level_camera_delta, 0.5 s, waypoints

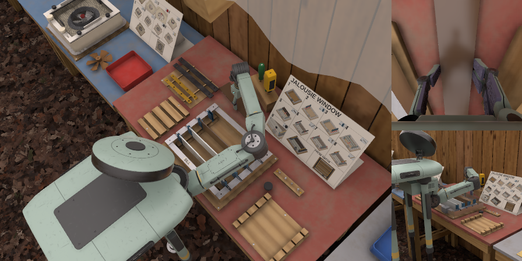R 42 1501 1072, 0 100 0, 85 0 53, 65. Base. Camera 1520, -11 85 52, 99 12 0

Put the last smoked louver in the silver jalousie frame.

R506402497514498482491 B500500500
